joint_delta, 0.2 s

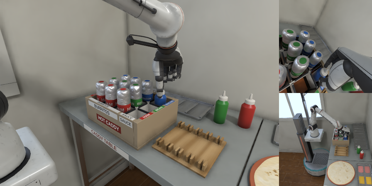R joints 31 14 100 24 63 -100, 603 -179 1035, 0 0 -100, 86 50 0, 25, tips 21 34 176, 22 98 178, 9 63 101, -14 57 92, -30 56 83. Torso joints 502. Base. Camera 96 -541 1263, 67 64 -36, 69 -73 -1

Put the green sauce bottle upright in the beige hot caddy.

R500500500500500500501t500500500i500500500m500500503r500500501l500500501 B500500500
